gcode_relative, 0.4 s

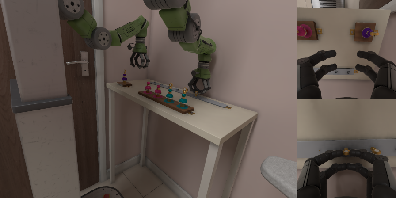R 628 -75 19, 0 0 -100, 1 100 0, 12, tips 18 -14 130, 18 14 130, -18 6 129, -18 -6 129. L 447 262 123, 0 0 -100, 1 100 0, 45, tips 18 30 131, 18 -31 131, -18 -31 131, -18 31 131. Base. Camera -159 -523 257, 63 70 -32, 76 -65 7

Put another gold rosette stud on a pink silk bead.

T1 G91 G1 X-0.7 Y-0.1 Z7.4 A0.0 B0.0 C0.0 S0.0
T2 G91 G1 X0.0 Y0.0 Z0.0 A0.0 B0.0 C0.0 S45.6
